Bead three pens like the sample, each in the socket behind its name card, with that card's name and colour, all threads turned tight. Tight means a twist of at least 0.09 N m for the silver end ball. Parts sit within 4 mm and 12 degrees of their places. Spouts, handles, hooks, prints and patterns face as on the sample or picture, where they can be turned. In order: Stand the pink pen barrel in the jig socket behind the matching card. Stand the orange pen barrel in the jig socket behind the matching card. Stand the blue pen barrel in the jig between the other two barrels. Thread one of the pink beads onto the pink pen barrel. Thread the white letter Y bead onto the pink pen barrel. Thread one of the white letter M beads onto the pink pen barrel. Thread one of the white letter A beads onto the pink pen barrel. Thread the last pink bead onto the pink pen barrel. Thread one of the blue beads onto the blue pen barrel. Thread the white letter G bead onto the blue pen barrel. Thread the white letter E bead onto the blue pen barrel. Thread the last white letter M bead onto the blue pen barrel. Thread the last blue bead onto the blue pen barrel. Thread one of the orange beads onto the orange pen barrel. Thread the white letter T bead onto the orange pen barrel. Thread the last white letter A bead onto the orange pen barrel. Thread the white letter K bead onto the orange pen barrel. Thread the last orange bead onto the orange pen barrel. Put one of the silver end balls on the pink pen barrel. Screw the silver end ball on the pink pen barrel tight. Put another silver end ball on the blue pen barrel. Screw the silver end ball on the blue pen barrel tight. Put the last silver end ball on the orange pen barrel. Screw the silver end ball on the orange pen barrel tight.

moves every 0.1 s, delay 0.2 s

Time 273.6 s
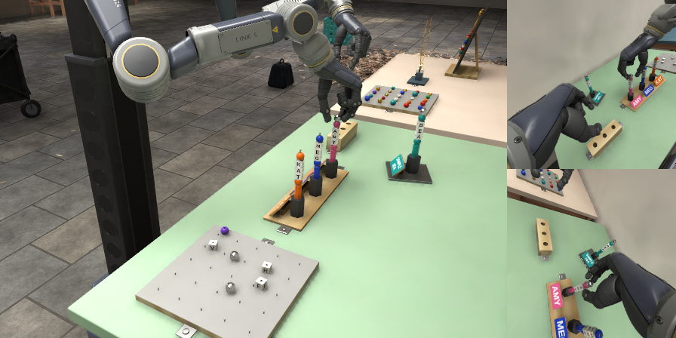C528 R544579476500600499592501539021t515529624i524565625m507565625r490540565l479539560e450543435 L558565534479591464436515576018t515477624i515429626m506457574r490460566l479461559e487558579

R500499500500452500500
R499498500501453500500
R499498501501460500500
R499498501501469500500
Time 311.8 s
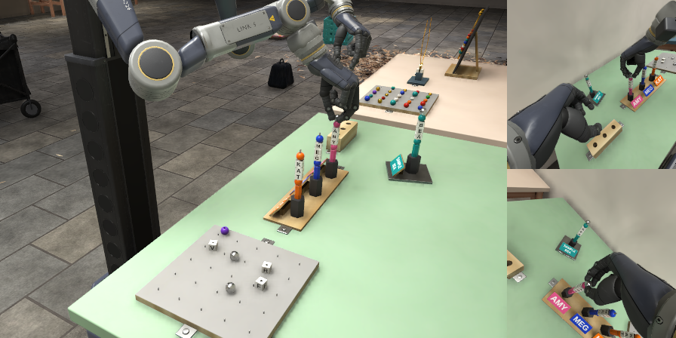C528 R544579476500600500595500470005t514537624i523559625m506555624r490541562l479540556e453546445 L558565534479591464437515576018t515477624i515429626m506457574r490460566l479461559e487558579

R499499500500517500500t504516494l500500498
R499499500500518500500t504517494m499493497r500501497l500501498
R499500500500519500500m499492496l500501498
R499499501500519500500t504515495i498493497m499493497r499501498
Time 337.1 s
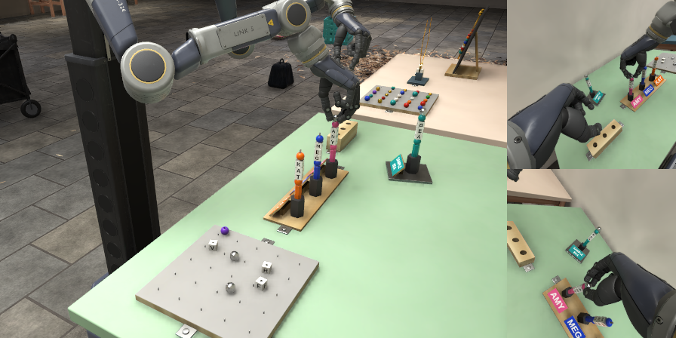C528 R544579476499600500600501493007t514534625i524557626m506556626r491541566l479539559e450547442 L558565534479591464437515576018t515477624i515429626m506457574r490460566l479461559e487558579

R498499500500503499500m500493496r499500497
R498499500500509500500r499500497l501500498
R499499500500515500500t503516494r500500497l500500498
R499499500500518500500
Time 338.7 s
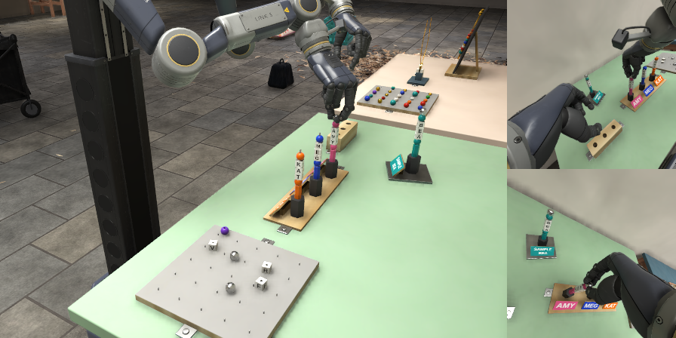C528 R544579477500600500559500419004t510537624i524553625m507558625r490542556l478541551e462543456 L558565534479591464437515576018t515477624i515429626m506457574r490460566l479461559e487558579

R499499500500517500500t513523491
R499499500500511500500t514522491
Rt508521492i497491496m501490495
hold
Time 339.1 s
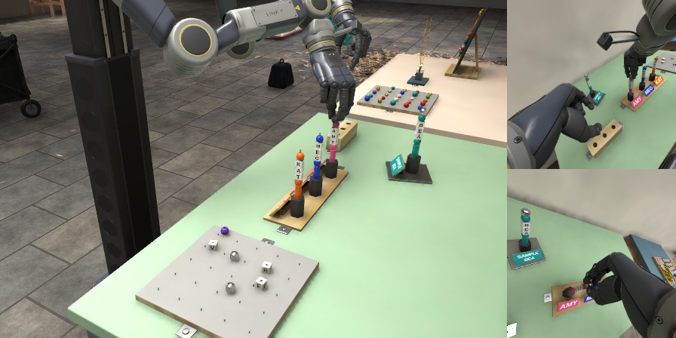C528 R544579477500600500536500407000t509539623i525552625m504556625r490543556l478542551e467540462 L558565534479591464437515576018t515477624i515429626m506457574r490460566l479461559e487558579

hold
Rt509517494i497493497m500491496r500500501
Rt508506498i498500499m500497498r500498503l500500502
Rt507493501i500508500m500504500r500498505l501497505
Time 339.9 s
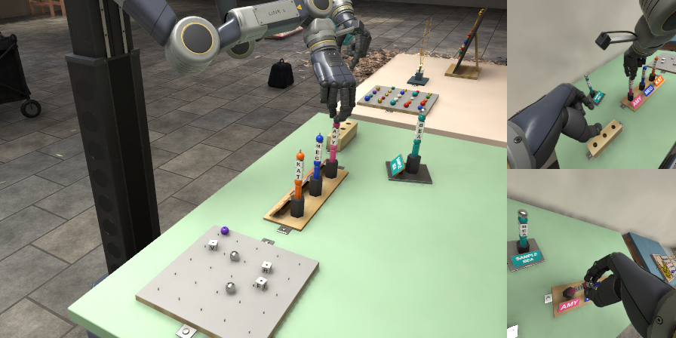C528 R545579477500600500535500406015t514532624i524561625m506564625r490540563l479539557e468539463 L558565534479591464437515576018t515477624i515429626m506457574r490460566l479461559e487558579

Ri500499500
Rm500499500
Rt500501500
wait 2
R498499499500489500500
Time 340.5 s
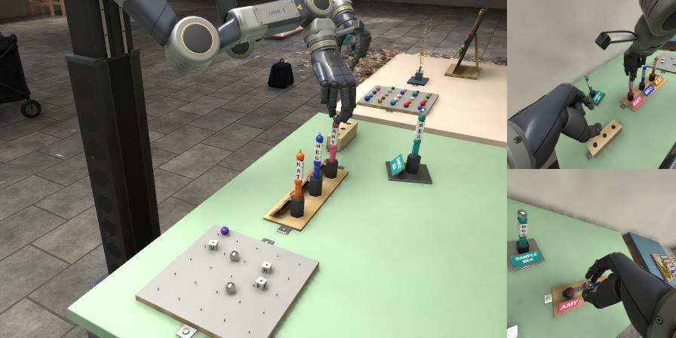C528 R545579477500600500535500406021t515529625i524565625m507565625r490540566l479539559e468539463 L558565534479591464437515576018t515477624i515429626m506457574r490460566l479461559e487558579

R498499499500476500500e486509480
R498500498500466500500
R498500498501460499500
R497500499501463499500
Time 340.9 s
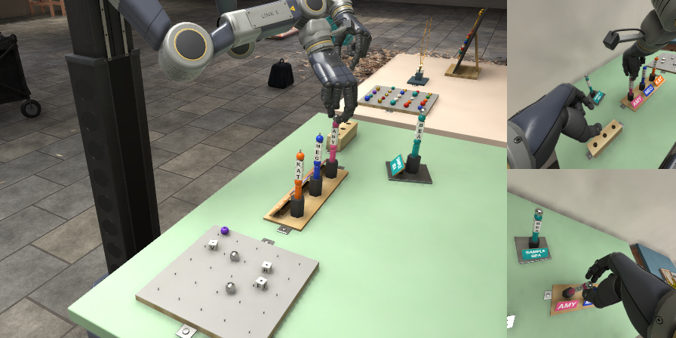C528 R545579477499600500556500417020t515529625i524565625m507565625r490540566l479539559e465541459 L558565534479591464437515576018t515477624i515429626m506457574r490460566l479461559e487558579

R498499499500471499500
R499499500500484500500
R499499500500495500500
hold
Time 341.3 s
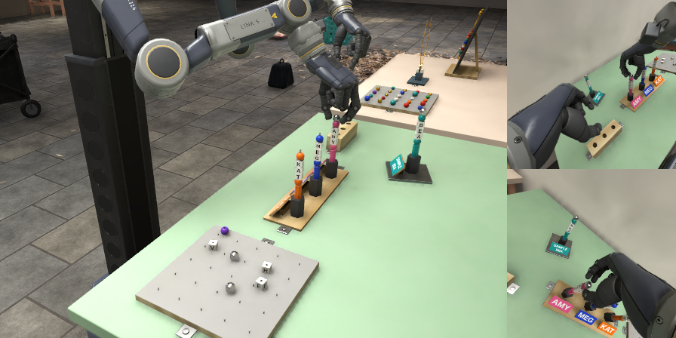C528 R544579476500600500588500453020t515529625i524565625m507565625r490540566l479539559e455546449 L558565533479591464437515576018t515477624i515429626m506457574r490460566l479461559e487558579

hold
R498500500500500500500
hold
Rt500505500i500496500m500496500
R498499500500501500500t500506500i500495500m500495500
Rt500506500i500495500m500495500
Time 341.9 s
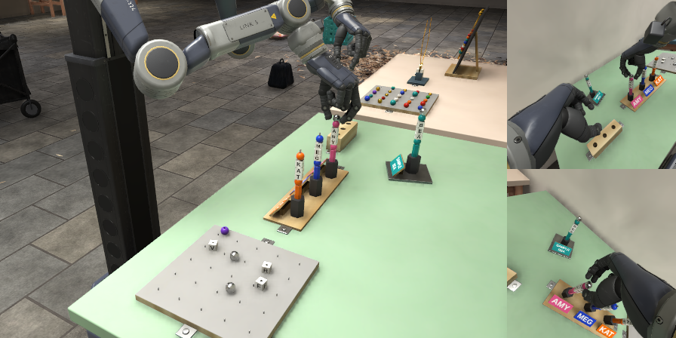C528 R544579476500600500589500455020t515529625i524565625m507565625r490540566l479539559e454547449 L558565534479591464437515576018t515477624i515429626m506457574r490460566l479461559e487558579

R498499500500501500500t500506500i500495500m500495500
R499499499500502500500t500505500i500495500m500495500
Rt500500499m500499500
R499500499500501500500t500510496i499496498m499496497r500500499
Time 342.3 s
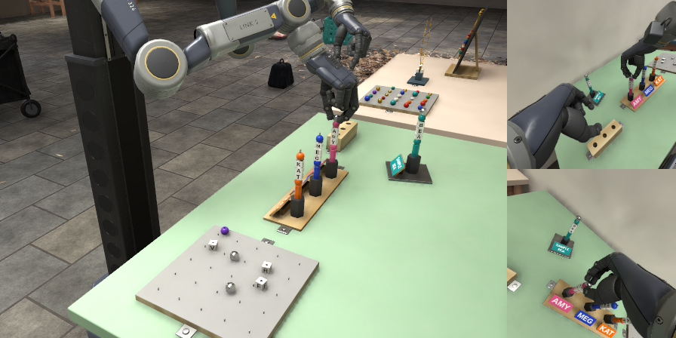C528 R544579476500600500589500454009t515535625i524559626m507559626r490540566l479539559e454547449 L558565534479591464437515576018t515477624i515429626m506457574r490460566l479461559e487558579

R498500500500501500500t502519493i498493497m499493496r500500497l500500498
Rt503525490i498491496m499490495l501500497
R499499500500501499500i498490496r500500497
R499499500500502499500i498489495r500500497l501501497
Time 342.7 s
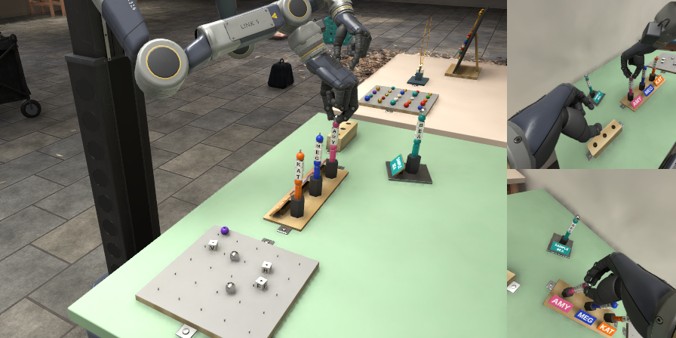C528 R544579476500600500588501452006t515537624i524557625m506558625r490540565l479539559e455546449 L558565534479591464437515576018t515477624i515429626m506457574r490460566l479461559e487558579

R498499500500502500500t502521491m500490495r500500497
R498499499500503500500r500500497l500500498
R499499499500508500500r500501497l500500498
R499499500500515500500
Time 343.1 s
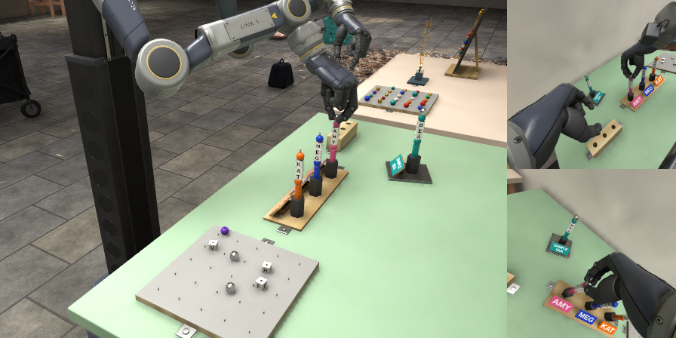C528 R544579476500600500587500450004t515538624i524557625m506558625r490540561l479540555e455546449 L558565534479591464437515576018t515477624i515429626m506457574r490460566l479461559e487558579

R499499501500518500500e514493508
R499499501500519500500r500501498l500501498
R499499499500519500500
R499499499500518500500t505521492i498490497m499489495
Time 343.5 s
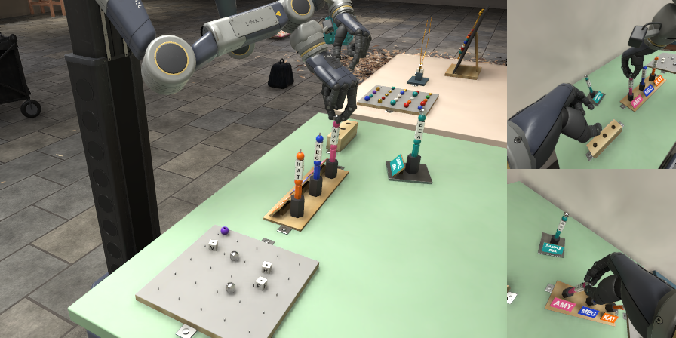C528 R544579476500600500576500435004t514538624i524557625m506558625r490541558l479540553e458545452 L558565534479591464436515576018t515477624i515429626m506457574r490460566l479461559e487558579

R499499499500518500500t506521492m499488495r499501499l500501499
R499499499500519500500
R499499499500519500500t508522491r500502499
R499499500500518500500
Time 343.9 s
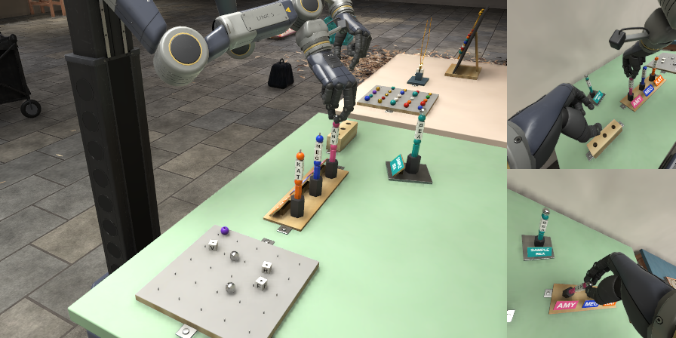C528 R544579477500600500555500416004t512538624i524555625m506559625r490542556l478541551e463542457 L558565534479591464436515576018t515477624i515429626m506457574r490460566l479461559e487558579

R499499499500518500500
R499499499500519500500t511522491i497493497m500487494
R499500499500519500500
R499499499500519500500t513522491
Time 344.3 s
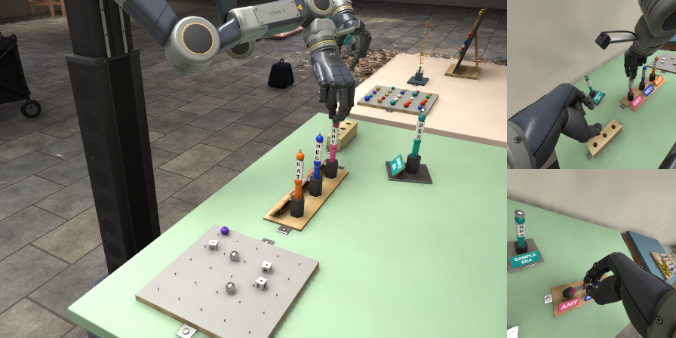C528 R545579477500600500530500405003t510538624i524554624m506559625r490543556l478541551e468538463 L558565534479591464436515576018t515477624i515429626m506457574r490460566l479461559e487558579

R499499499500519500500
R498500499500517500500
R498499499500511500500t513523491m498485493
hold
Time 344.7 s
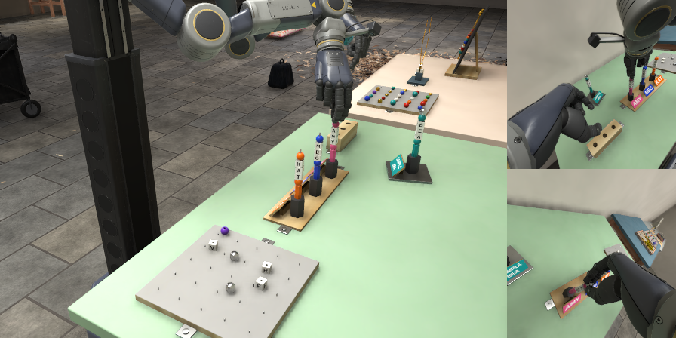C528 R545579477500600500502500400004t511538624i523554624m507560626r490543556l478541551e473533470 L558565534479591464436515576018t515477624i515429626m506457574r490460566l479461559e487558579

hold
Rt511517494i499495498m500489495
Rt504506498i500498499m500496498
Rt500499500i500501500m500501500
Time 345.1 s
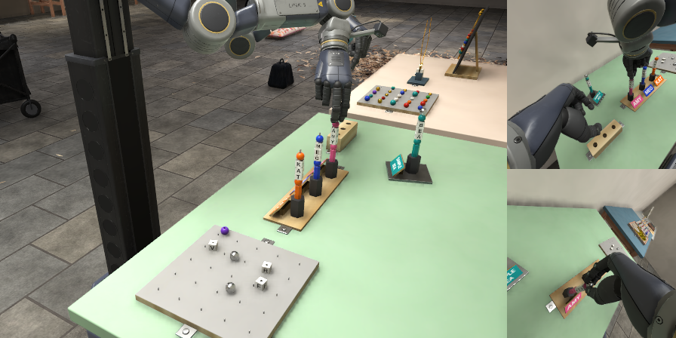C528 R545579477500600500492500400003t511538624i523554624m506559626r490543556l478541551e475531472 L559565534479591464436515576018t515477624i515429626m506457574r490460566l479461559e487558579

Rt500498500i500503500m500502500
Rt501497500i500504500m500503500
Rt501496500i500505500m500504500
Rt503494500i500508501m500505500r500498504l500500503
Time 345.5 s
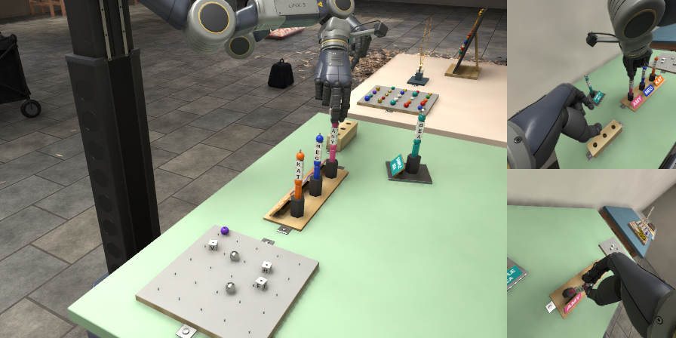C528 R545579476500600500492500400009t510535624i523556624m506562626r490543556l478541551e475531472 L558565534479591464437515576018t515477624i515429626m506457574r490460566l479461559e487558579

Rt503495500i500506501m500501499l500499503
Rt503497501i500504501r500498507l501498506
Rm500499500r500499504l500499503
Rt502500500r500500504
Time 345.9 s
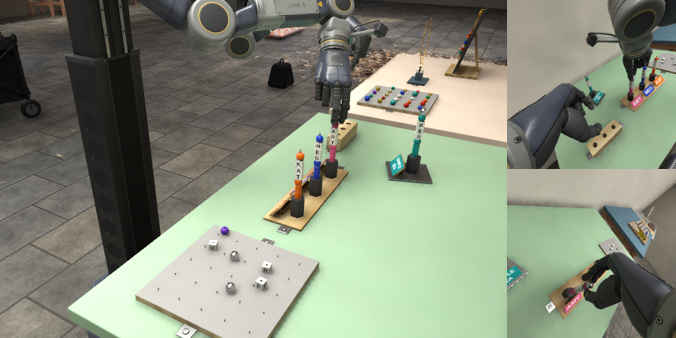C528 R545579476500600500492500400020t513530624i523563625m506565625r490541559l478541553e475531472 L558565534479591464437515576018t515477624i515429626m506457574r490460566l479461559e487558579

Rr500500502l500500502
Rr500500502
R498500500r500500502
Rl501500502
R498499500500498500500t500499500i500502500m500501500r500499501
R498498500500488500500
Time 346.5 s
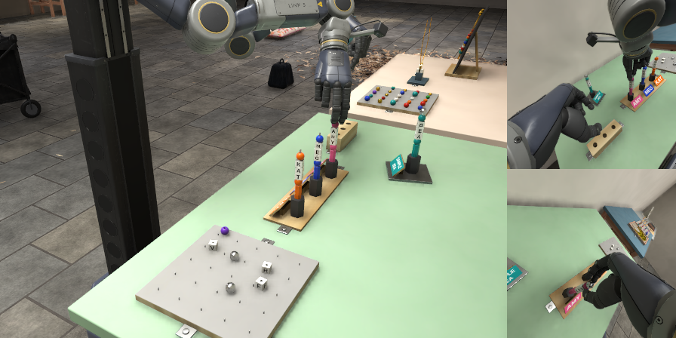C528 R545579476500600500492500400020t515529624i523564625m506565626r490541565l478540558e475531472 L558565534479591464437515576018t515477624i515429626m506457574r490460566l479461559e487558579

R498499499500475500500t500499500i500501500
R498499499500464500500e480521470
R498498499500457500500
R498498500501458500500
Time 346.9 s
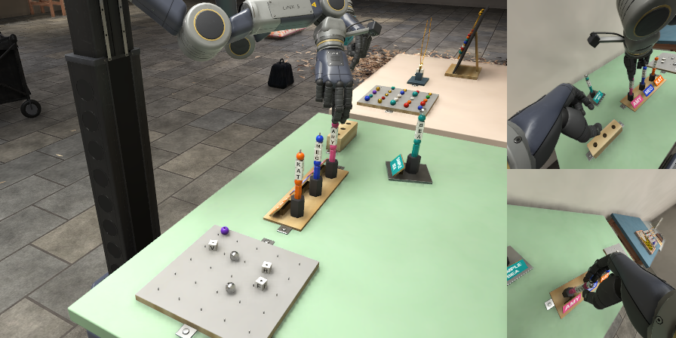C528 R545579476500600500518500402022t515528624i523566625m506566626r490540566l479540559e470537464 L558565534479591464437515576018t515477624i515429626m506457574r490460566l479461559e487558579

R498497500500464500500
R499491500500478499500
R498485498
R492480489500497500500
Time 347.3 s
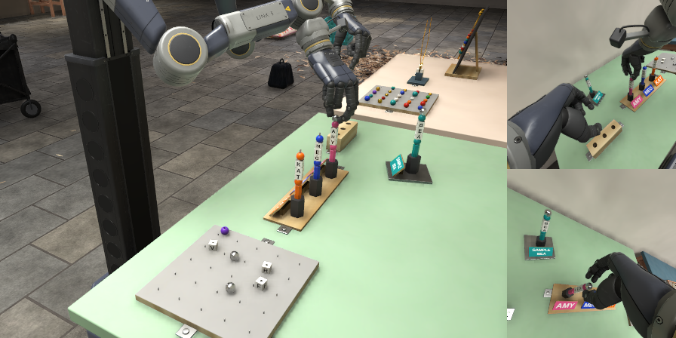C528 R544578476500600500565500424022t515528624i523566625m506566626r490540566l479540559e462543455 L558565533479591464437515576018t515477624i515429626m506457574r490460566l479461559e487558579

R486478476500496500500
R478484464500494500500e478507477
R473490456500494500500e470511476
R472496454500494500500e465514480
